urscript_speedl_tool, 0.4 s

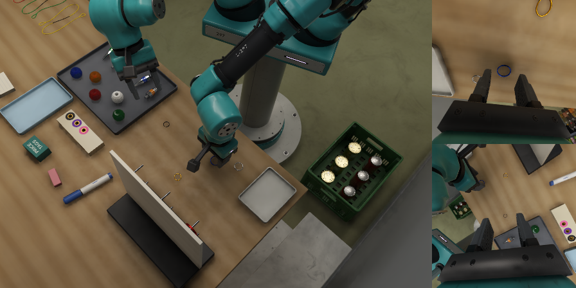R -136 761 562, 28 88 -37, -91 12 -40, 46. L 39 930 472, 0 100 0, -68 0 73, 47. Camera 972, 4 88 48, 100 -4 0

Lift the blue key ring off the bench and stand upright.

speedl(in_tool([0.000, 0.000, 0.000, 0.00, 0.00, 0.00]), a=5) # right
rq_move(131) # right
speedl(in_tool([0.000, 0.000, 0.047, 0.00, 0.00, 0.00]), a=5) # left
rq_move(128) # left
